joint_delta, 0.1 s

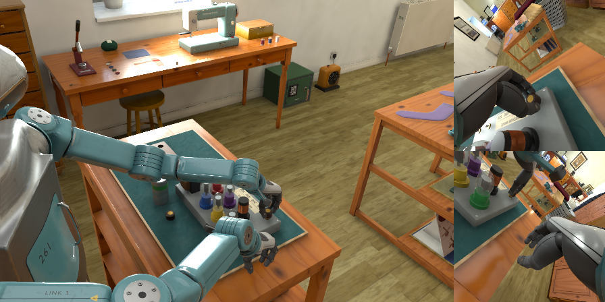R joints 79 2 -92 57 -115 47 -153, 581 60 104, 0 0 -100, 81 58 0, 32, tips 15 23 125, 21 70 126, 4 70 126. L joints 58 14 -38 51 6 -77 61, 651 281 81, 0 0 -100, -76 -65 0, 22, tips 16 -28 124, 22 -65 125, 4 -66 125. Torso joints 472. Base. Camera 419 -603 915, 9 82 -56, 100 -9 3

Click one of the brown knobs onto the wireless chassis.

R500500500500500500500501t500500500i500501500m500499500 L499499499496499505502485t502482495i499512496m500506498 B500500500
